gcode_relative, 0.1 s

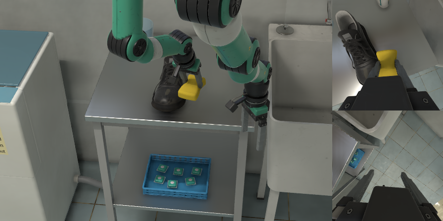R 272 40 868, 0 0 -100, 0 -100 0, 80. L 219 343 883, 31 29 -91, 68 -74 0, 41. Base. Camera -404 -1006 1989, 28 72 -64, 92 -39 -3

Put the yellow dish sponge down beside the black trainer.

T2 G91 G1 X0.0 Y0.0 Z0.0 A0.0 B0.0 C0.0 S38.9
